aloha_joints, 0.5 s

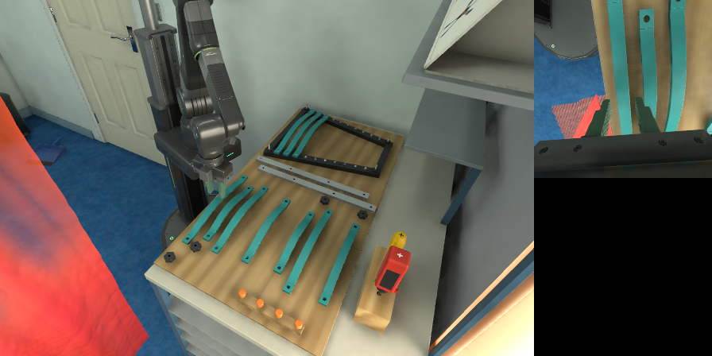R joints 18 29 104 0 47 55, 417 -181 79, 0 0 -100, 95 30 0, 34. Torso joints 484. Base. Camera 1010 -538 745, -53 52 -67, 69 72 1
[0.306, 0.506, 1.813, 0.003, 0.824, 0.957, 0.31, 0.484, 0.000, 0.000, 0.000]

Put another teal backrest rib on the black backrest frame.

[0.306, 0.589, 1.841, 0.003, 0.709, 0.957, 0.32, 0.484, 0.000, 0.000, 0.000]
